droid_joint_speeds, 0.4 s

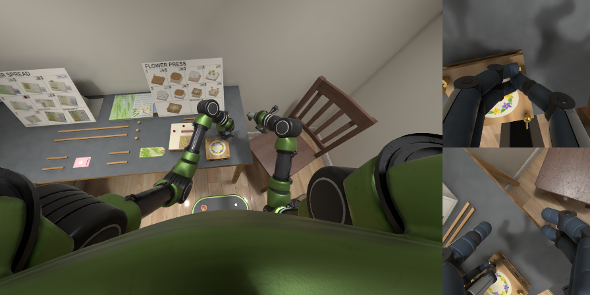R joints 10 -10 133 38 -75 122, 497 -220 142, 45 0 -90, -61 -73 -30, 60, tips 0 -39 145, 12 38 146, -12 37 147. L joints -26 15 97 43 -100 113, 476 -63 63, -2 -4 -100, -27 -96 5, 0, tips 0 2 144, 12 -5 146, -12 -4 146. Torso joints 598. Base. Camera 91 -6 781, 41 -3 -91, -9 -100 0

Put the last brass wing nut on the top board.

[0.00, 0.00, 0.00, 0.00, 0.00, 0.00, 0.52, 0.000, 0.000, 0.000, 0.000, 0.000, 0.000, 0.000, 0.000, 0.000, 0.09, -0.02, -0.01, 0.18, 0.03, -0.06, 1.00, 0.000, 0.000, 0.000, 0.000, 0.000, 0.000, 0.000, 0.000, 0.000, 0.000, 0.000, 0.000, 0.000]
